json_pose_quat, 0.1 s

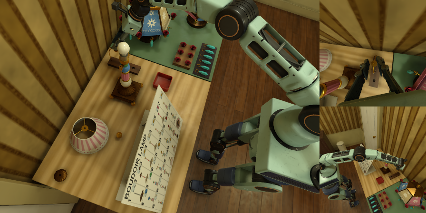R 777 -229 169, 45 20 -87, 39 -92 -1, 27. Base. Camera 457 373 929, 3 -43 -90, -95 -30 11
{"arm": {"position": [0.777, -0.229, 0.169], "rotation": [0.056, -0.948, -0.189, -0.248], "gripper": 0.027}, "base": [0.000, 0.000, 0.000]}

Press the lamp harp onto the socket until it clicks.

{"arm": {"position": [0.777, -0.230, 0.156], "rotation": [0.056, -0.948, -0.188, -0.249]}}
